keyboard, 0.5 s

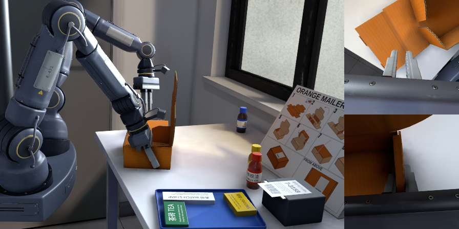R -27 507 1185, 45 89 1, 2 0 -100, 9. L -77 416 1511, 7 96 -27, -56 -18 -81, 15. Base. Camera 1328, 1 28 96, 100 -5 0

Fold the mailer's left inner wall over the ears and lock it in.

R> x1 L> d3 f22 w62 k15 q26 j6 x14
